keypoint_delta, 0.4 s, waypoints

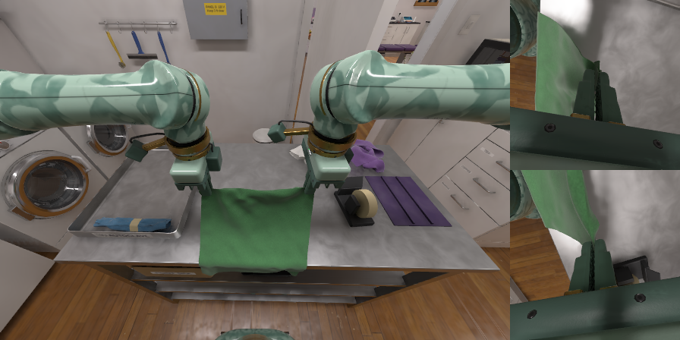R 120 292 238, 1 100 7, 0 -7 100, 2. L -110 302 242, -1 100 7, 0 -7 100, 4. Base. Head 0 45. Camera 476, 0 71 71, 100 0 0

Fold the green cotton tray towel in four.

R500532563498500513498496522 L500533563502497519503501511 B500500500 E500500
